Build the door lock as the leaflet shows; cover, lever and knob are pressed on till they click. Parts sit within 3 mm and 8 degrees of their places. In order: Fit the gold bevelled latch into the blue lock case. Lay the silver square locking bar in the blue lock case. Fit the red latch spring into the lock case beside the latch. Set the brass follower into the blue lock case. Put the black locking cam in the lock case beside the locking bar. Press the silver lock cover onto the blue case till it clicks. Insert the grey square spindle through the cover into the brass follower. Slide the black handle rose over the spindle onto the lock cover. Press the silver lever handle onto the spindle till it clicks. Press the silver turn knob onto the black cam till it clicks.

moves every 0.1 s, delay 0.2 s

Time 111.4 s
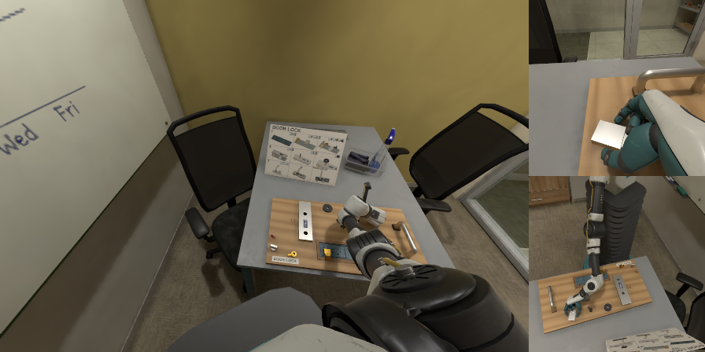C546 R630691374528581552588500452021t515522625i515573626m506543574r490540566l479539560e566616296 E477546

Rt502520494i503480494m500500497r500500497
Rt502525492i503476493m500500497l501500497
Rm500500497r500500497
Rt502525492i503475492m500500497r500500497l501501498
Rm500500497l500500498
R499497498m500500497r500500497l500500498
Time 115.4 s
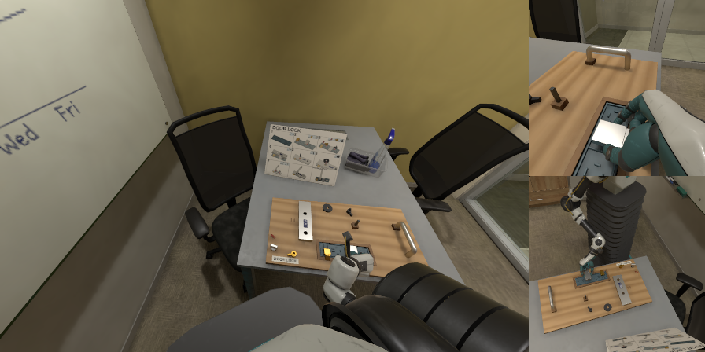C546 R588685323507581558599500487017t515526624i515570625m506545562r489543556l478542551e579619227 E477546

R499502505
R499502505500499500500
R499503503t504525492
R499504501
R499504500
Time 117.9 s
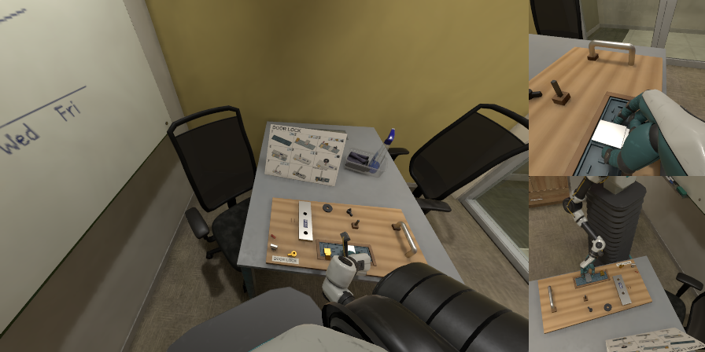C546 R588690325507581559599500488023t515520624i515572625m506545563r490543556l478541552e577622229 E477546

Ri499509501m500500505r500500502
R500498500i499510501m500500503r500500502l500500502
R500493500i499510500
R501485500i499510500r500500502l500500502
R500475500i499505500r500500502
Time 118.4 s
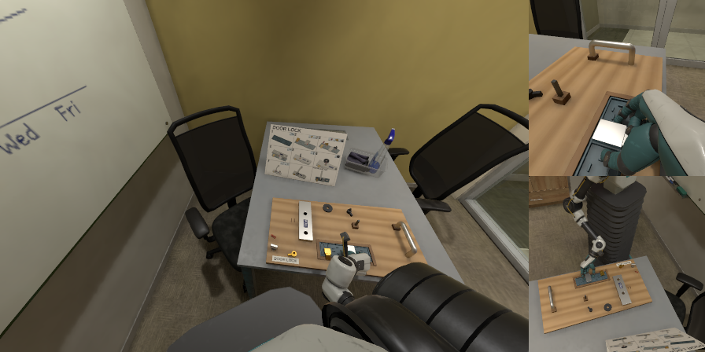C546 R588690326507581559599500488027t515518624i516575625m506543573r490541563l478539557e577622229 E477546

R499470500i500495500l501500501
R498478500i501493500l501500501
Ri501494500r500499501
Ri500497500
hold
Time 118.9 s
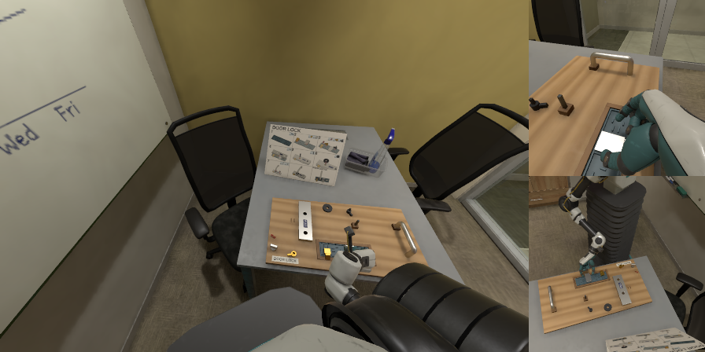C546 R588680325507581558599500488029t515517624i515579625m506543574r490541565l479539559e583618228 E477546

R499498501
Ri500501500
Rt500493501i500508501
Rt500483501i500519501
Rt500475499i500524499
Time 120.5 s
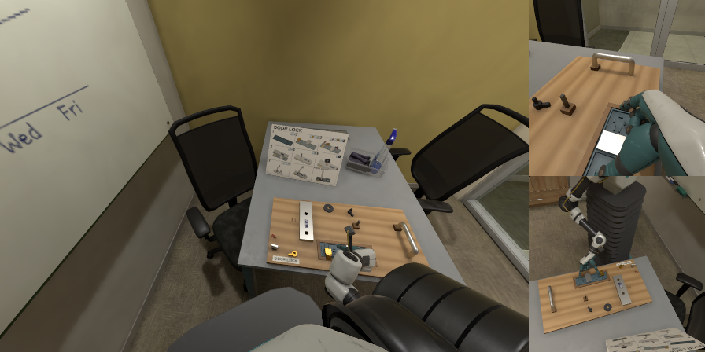C546 R588679325507581558599500488072t515488623i515606624m506543574r490540566l479539559e583618228 E477546

B483514562
B481516570
B481517572
B482517572
B482515568
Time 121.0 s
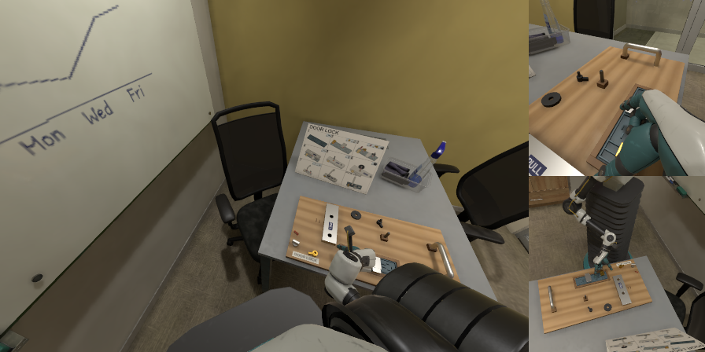C546 R588679325507581558599500488072t515488623i515606624m506543574r490540566l479539559e583618228 E477546

B483514563
B486512552
B490510541
B493507528
B497503514
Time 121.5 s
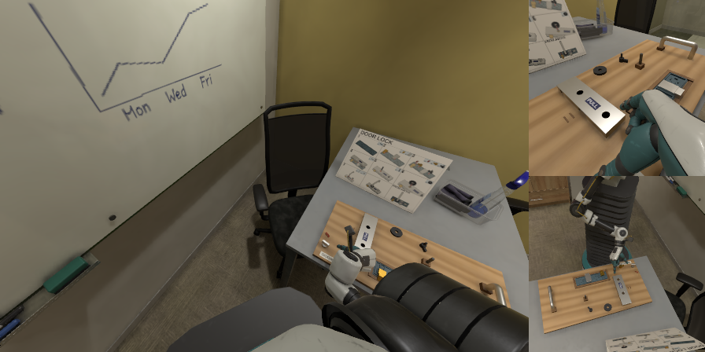C546 R589679325507581559599500488072t515488623i515606624m506543574r490540566l479539559e583618229 E477546

hold
hold
hold
hold
hold
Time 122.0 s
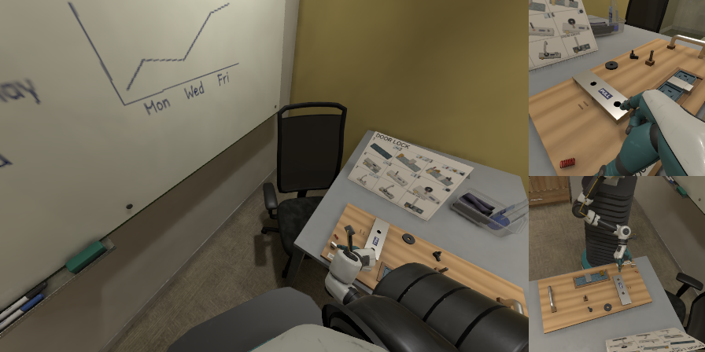C546 R588679325507581558599500488072t515488623i515606624m506543574r490540566l479539559e583618228 E477546

hold
hold
hold
E496500
E479502
E450504
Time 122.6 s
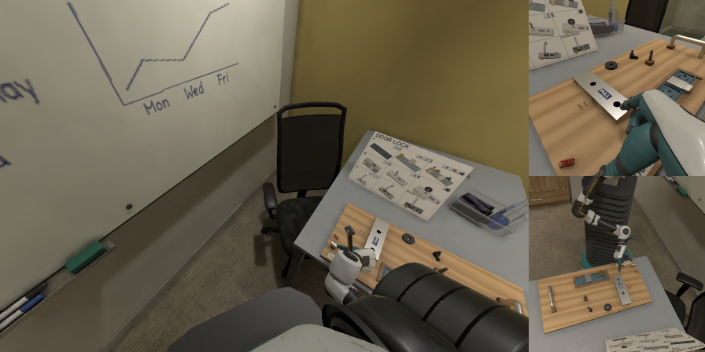C546 R588679325507581558599500488072t515488623i515606624m506543574r490540566l479539559e583618228 E477546

E416507
E386510
E366512
E359512
E365512
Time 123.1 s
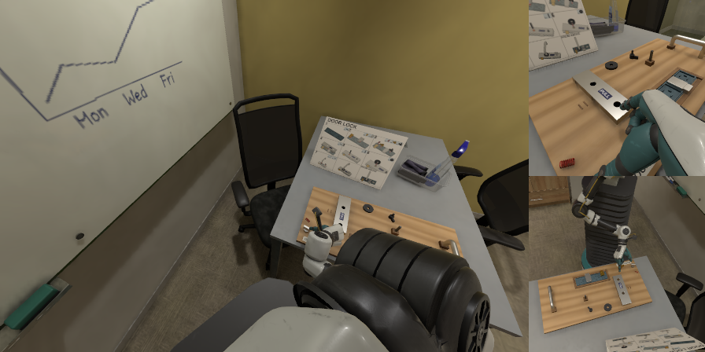C547 R563679344493581559599500512072t515488623i515606624m506543574r490540566l479539559e581617248 E464547

E385510
E417507
E452504
hold
hold
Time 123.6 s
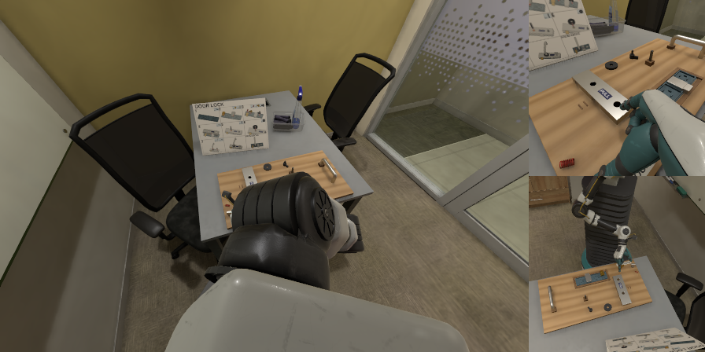C551 R469677358455581538565500576072t515488623i515606624m506543574r490540566l479539559e547616299 E421550

hold
hold
hold
hold
R498489499500499499500t500513502i500493502
R496477499500499497500t500516501i500489502
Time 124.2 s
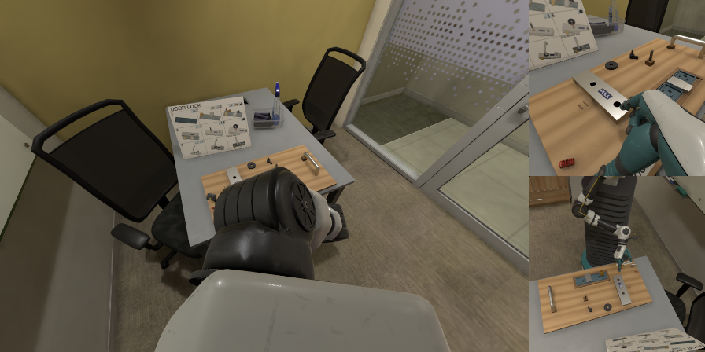C551 R460677355452581535559500581072t515488623i515606624m506543574r490540566l479539559e541616303 E417551

R495466500499498496500t500514498i500488501
R493460501499497495500t500509493i500488495
R492457501498496494500t500511486i500490490
R490456500498496493500t501510485i501487483
R488457500498495491500t501512489i501489487
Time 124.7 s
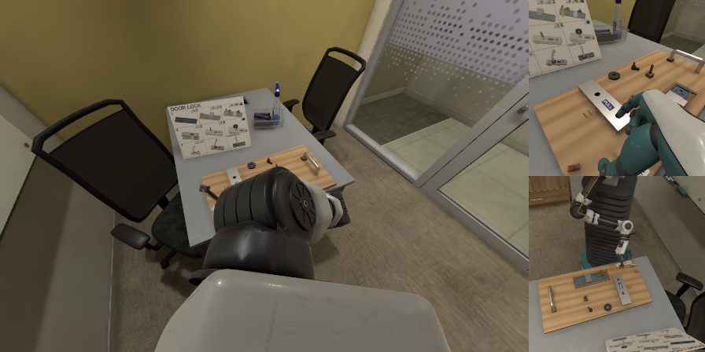C551 R458663355456584532556498583044t515507620i515588623m506543574r490540566l479539559e542611310 E417551

R487461500497494490500t501512494i501490492
R485470500496493489500i502491498
R484480500496492488500t501503500i501495500
R484491501496492489500t500499500i500495500
R483499500496491489500t500499500i500497500
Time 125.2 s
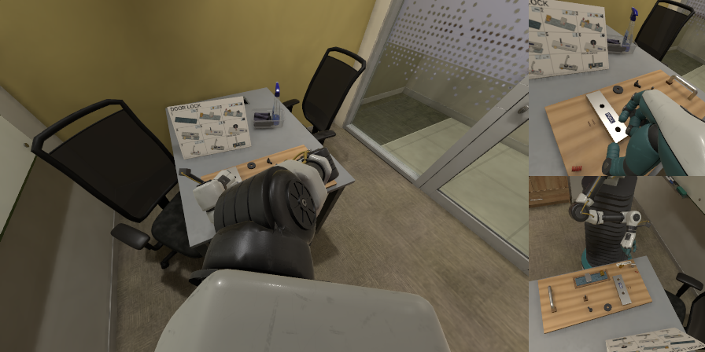C551 R453645355468592523546494589018t517524606i517571608m506543574r490540566l479539559e535595335 E417551

R484507501496491489500t500502500
R484514500495491489500t500504500
R485522501495491490500t500501499i500498499
R485531501495492491500t500505498i501493498m500500498r500501498l500500498
R487538500496492492500t500501499i500498499m500500501r500500499l501500500
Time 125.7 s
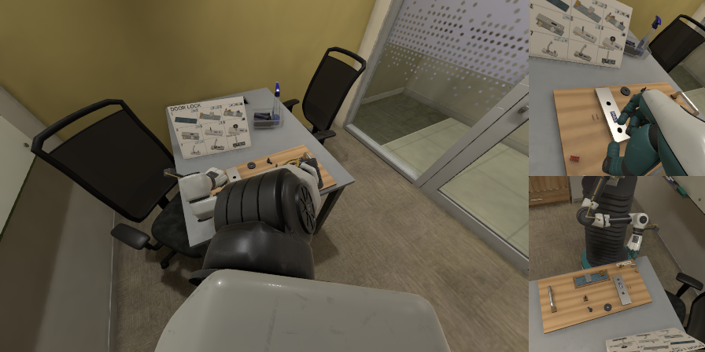C551 R446648356484598511530494595014t517526607i517567608m506543574r490540566l479539559e527602333 E417551

R489540499497493494500t501506498i501495498m500500498r500500498l500500498
R491541499498494495500t500499501i499504501m500500502r500500501l500500501
R492540500498495496500
R493541500498495496500
R494540500498496497500t500499501
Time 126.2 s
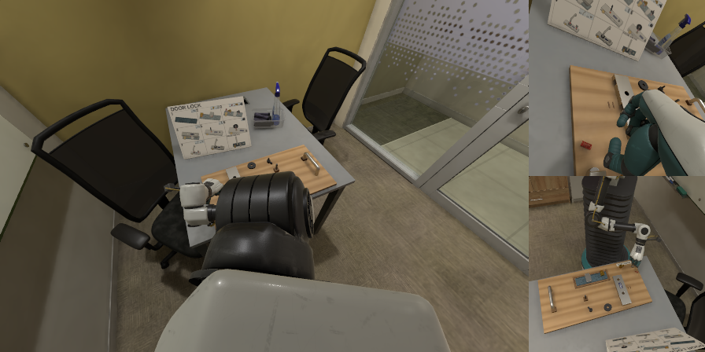C551 R441669356495600503518498598009t517529605i518564607m506543573r490540565l479539559e519619316 E417551

R495534500498497497500
R496524500499498498500
R498513499
hold
hold
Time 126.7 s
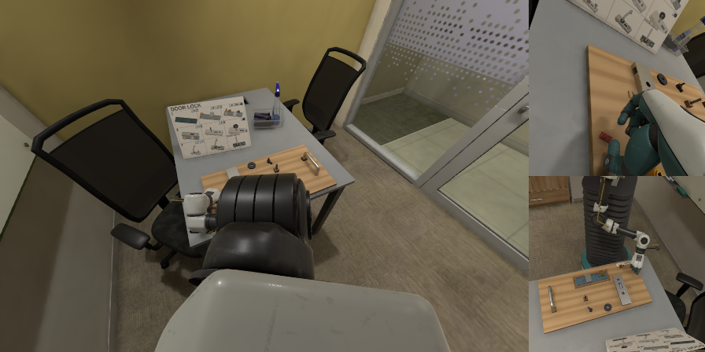C551 R439686356500600500512500599013t517527607i517567607m506543575r490540566l478539559e512625307 E417551

hold
hold
R500507499500497500500
R501515498500495500500
R501517498500496500500
R500512499
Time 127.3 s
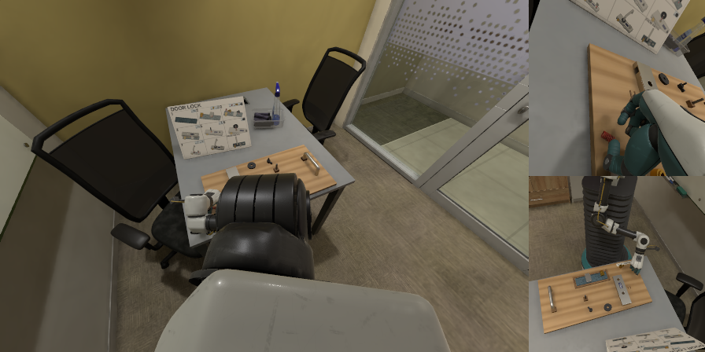C551 R438687356500600500512500599013t517527607i517567607m506543575r490540566l478539559e512626307 E417551

R499506499
hold
hold
hold
R500499499
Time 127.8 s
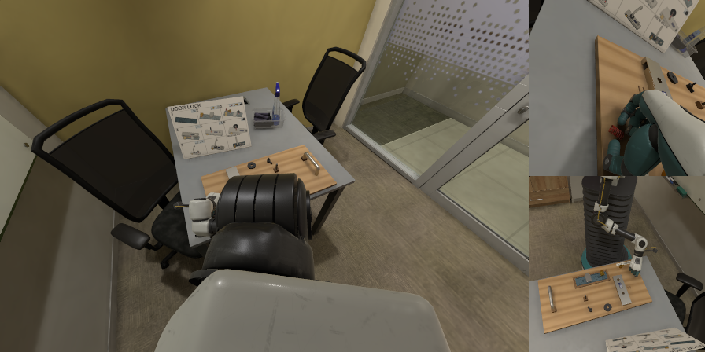C551 R439693356500600500507500600013t517527607i517567607m506543575r490540566l478539559e512626304 E417551

R500500499
R500501499
R499501499
R499501500t500505500i500496501
hold
Ri500495501
R500500498i501495500
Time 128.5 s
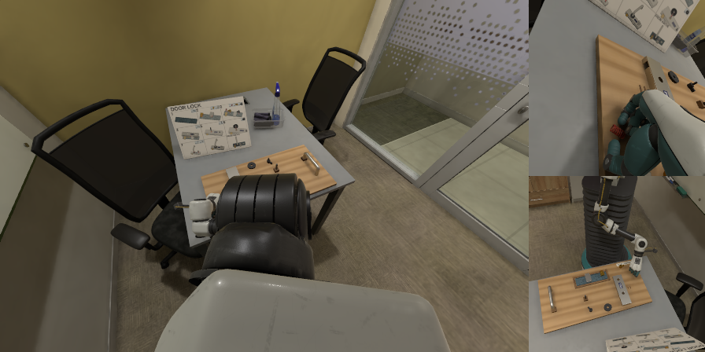C551 R439694356500600500507500600012t517528607i517566607m506543575r490540566l478539559e511627304 E417551

Ri501495500
Rt501497500i501495500
Rt500496500i500495500
Ri500495500
Ri500495500
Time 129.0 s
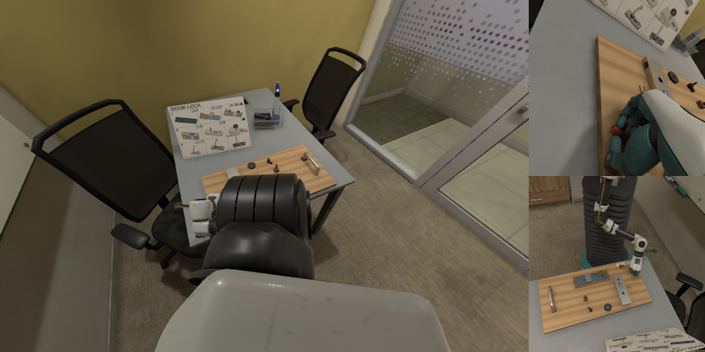C551 R439694356500600500507500600005t517532607i518560608m506543575r490540566l478539559e511627304 E417551

Ri501495500
Ri500495500
Rt500502499i500499499m500500499
R500501499t501505498i501497498m500500497r500500498l501500498
Rr500500497
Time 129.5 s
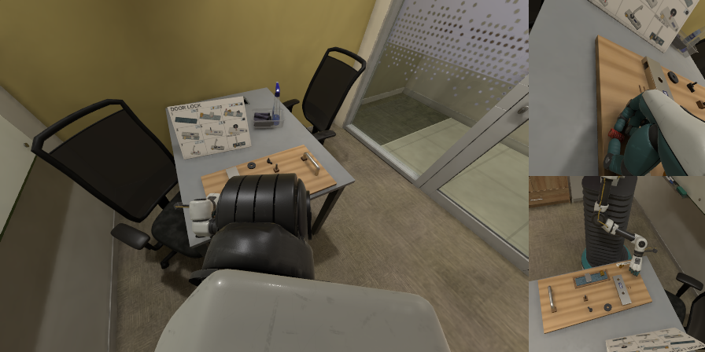C551 R439694356500600500507500600005t517529607i519554608m506543575r490540566l478539559e511627304 E417551

Rm500500497l501500497
Rt500502499m500500497r500500497
R499499499m500500497r500500497l500500498
R499496499m500500497l500500498
R499493499m500500497r500500497l500500498
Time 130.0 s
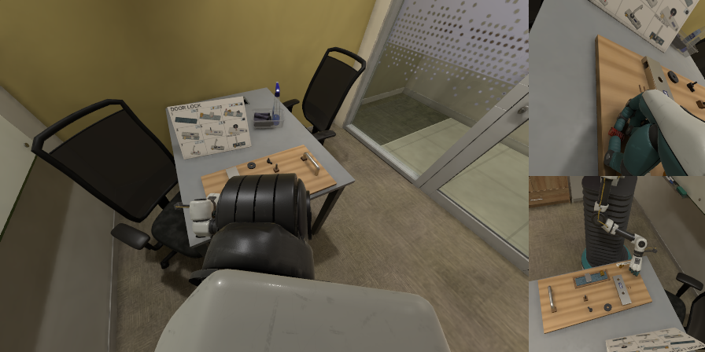C551 R439694356500600500507500600002t518532606i519554607m506543571r490540563l479539556e511627304 E417551

R499490500
R499488499i500496498m500500497r500501498l500501498
R500484499
R500484499
Rm500501499r500501499l500501499
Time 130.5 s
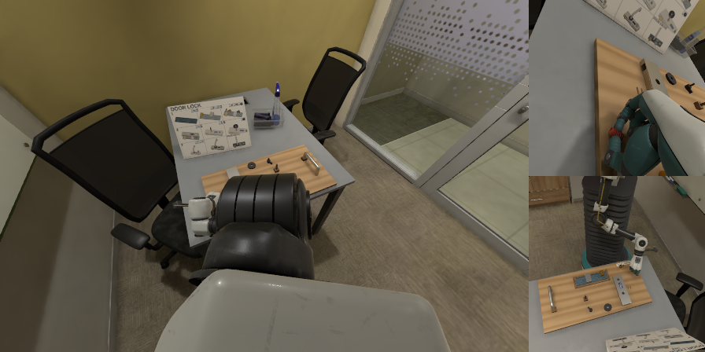C551 R439691356500600500507500600002t518532606i519554608m506543566r490540559l479540554e512626305 E417551

hold
hold
R507492502500504500500
R516485505500509500500
R525481508500514500500
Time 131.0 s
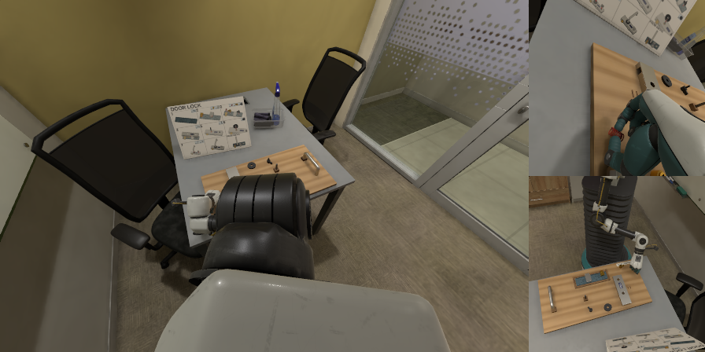C551 R439688356500600500507500600002t518532606i519554608m506544564r490542558l478541552e514625307 E417551

R530482509500517500500
R533485510500518499500
R533488510500518499500
R532491510499518500500
R532494510499519500500
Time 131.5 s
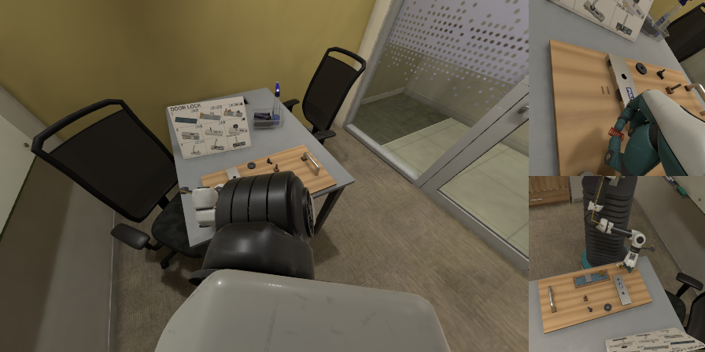C551 R452680360500600500531500595002t518532606i519554608m506544564r490542558l478541552e522618316 E417551

R532497511500519499500
R533499511500518499500
R533500510500518500500
R532502510500518500500
R532505510500519499500
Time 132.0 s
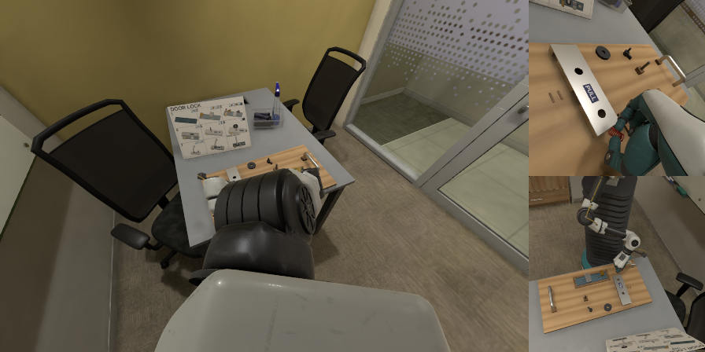C551 R467678365500600500557500582002t518532606i519554608m506544564r490542558l478541552e529605329 E417551

R532508510500518499500
R532513510500518500500
R531516510500518500500
R527516508500515500500t499501499r500501499
R520513506499511500500
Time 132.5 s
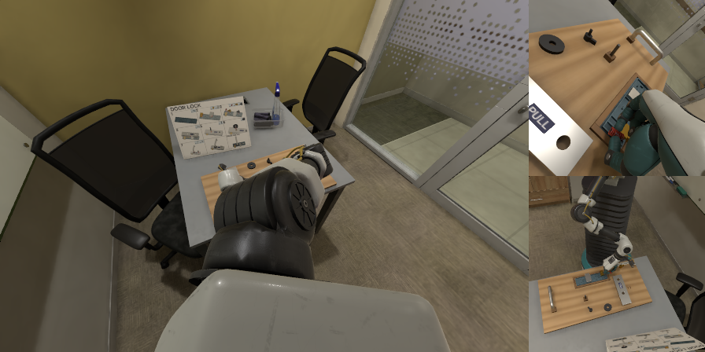C551 R484682371500600500580500560002t518532606i519554608m506544564r490542558l478541552e532593338 E417551

R511508503
R503502501500502499500
hold
hold
hold
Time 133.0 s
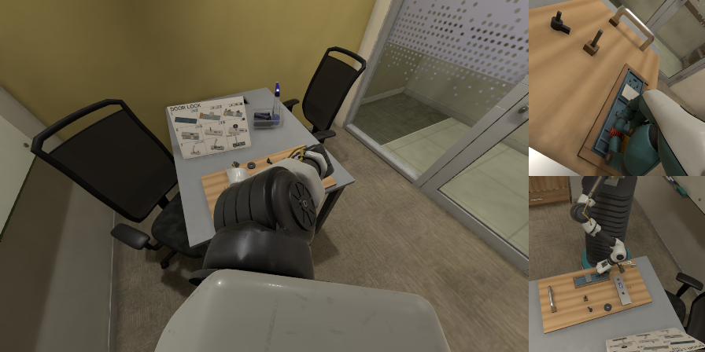C551 R494689375499600499591501542002t517532606i519554608m506544564r490542557l478541552e532594337 E417551

R498500499501503500500
R497503499501505500500
R497504499
R499504499
R500504499
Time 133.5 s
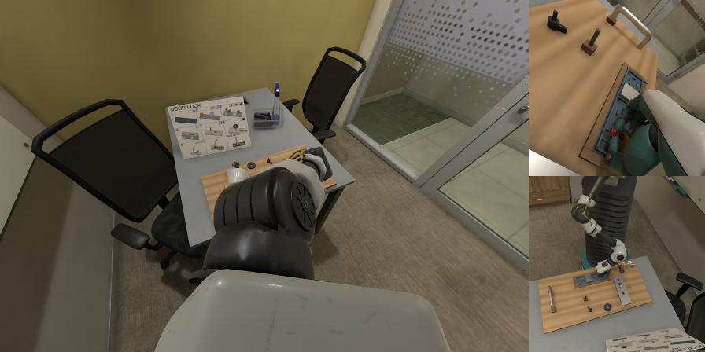C551 R494689375500600500592500540002t517532606i519554608m506544564r490542557l478541552e531596336 E417551

R500504499
R499502499
R499498499
hold
hold
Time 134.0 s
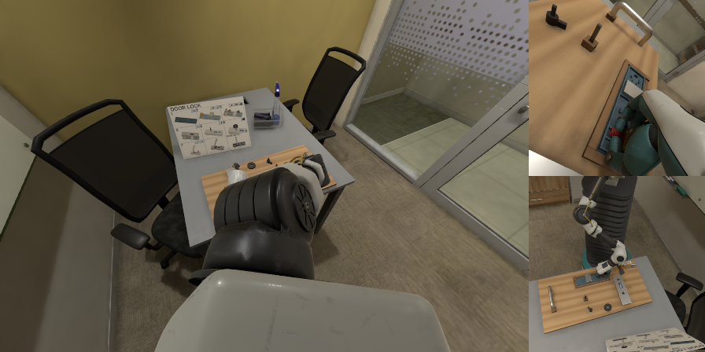C551 R494692375500600500592500538002t517532606i519554607m506544564r490542557l478541552e531599334 E417551

hold
hold
hold
Ri500497499
Rt500501500i500499500
R498498499500501500500t500499500i500501500
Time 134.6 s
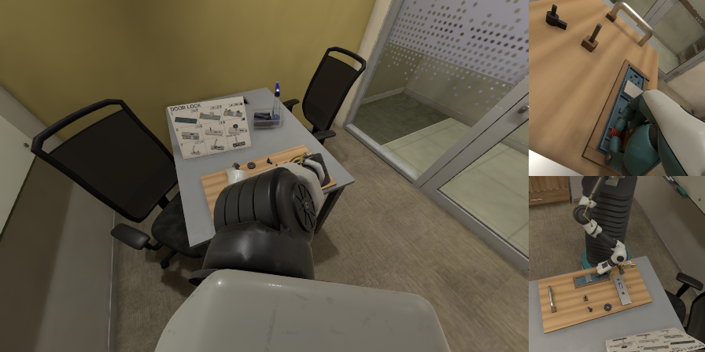C551 R494692375500600500592500538002t517532606i519554607m506544564r490542557l478541552e531599334 E417551

Rt500496500i500503500
R499499499t500494500i500505500
Rt500494500i499510500m500499504r500500503l500500502
Rt500499500m500499507r500499504l500500503
Rt500503500i499505500m500499507l500499504
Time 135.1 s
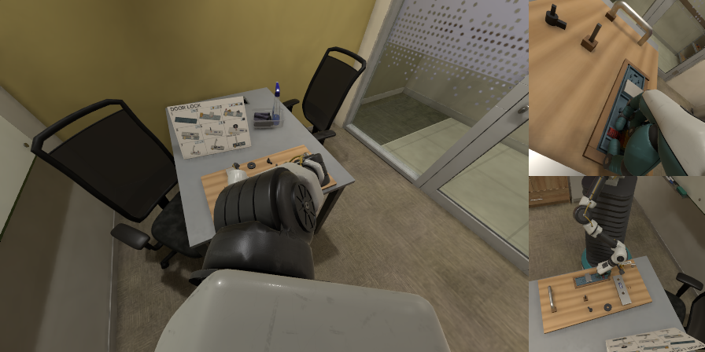C551 R494692375500600500593500537009t517527606i519558607m506544564r490542557l478541552e531599334 E417551

R499497499m500500506r500497504l501498505
R499492499r500498504
R499485500l501499503
R500478500r500500502
R500475500
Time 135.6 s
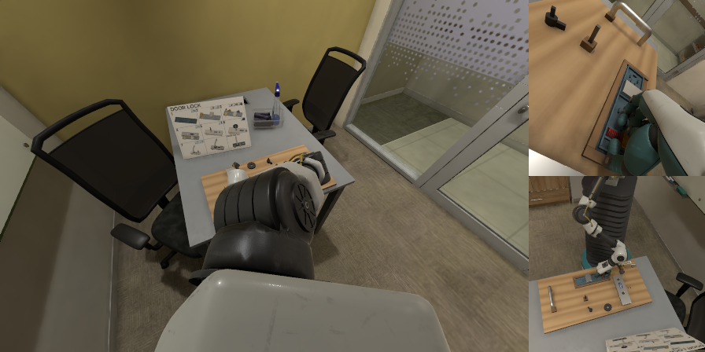C551 R494690374500600500593500537010t517529607i518565608m506543573r490539564l479539558e531598334 E417551

R499481499r500501501
hold
hold
hold
hold
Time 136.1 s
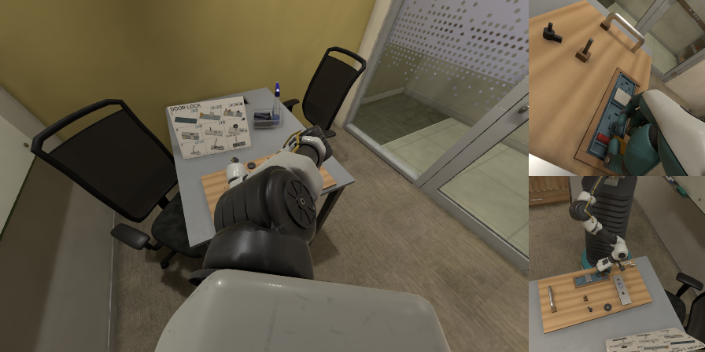C551 R494683375500600500593500537010t517529606i518565608m506543574r490540565l479539559e530584344 E417551

Rt501497504i499504506
Rt501487514i497516515
Rt500472517i497531516
Rt499467512i499534508
Rt499472503i501522501
Rt498485499
Ri500502499
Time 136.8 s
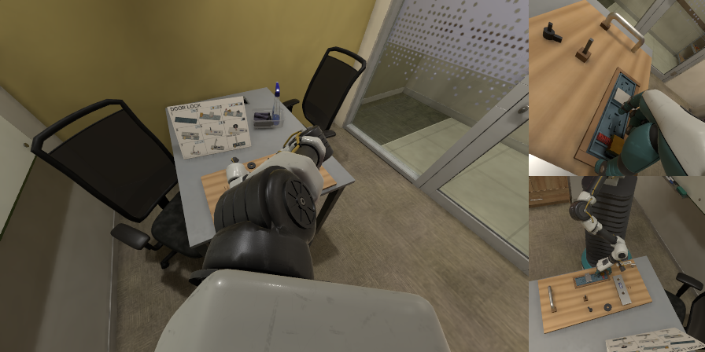C551 R494683375500600500593500537060t517498625i514601625m506543574r490540566l479539559e530584344 E417551

Ri500501500
R499498498500499500500t499506501i500495501
R497495496502495500500t499511501i500488501
R494491493503491501500t500515501i500485501
R491488490505487502500t500512500i500488500
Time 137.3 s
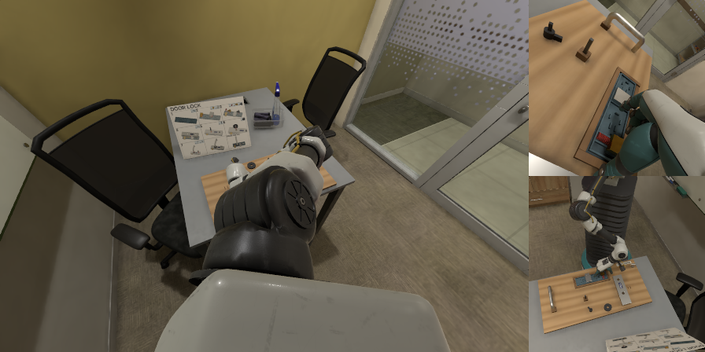C551 R494683374500600500592500538065t515492624i515601625m506543574r490540566l479539559e530584344 E417551

R489487488505484503500t500511500i500489500
R489488486506483504500t500512500i500489500
R489490486506482504500t500513500i500489500
R489492486505482504500t500511500
R488494487505482504500t500508500i500495500
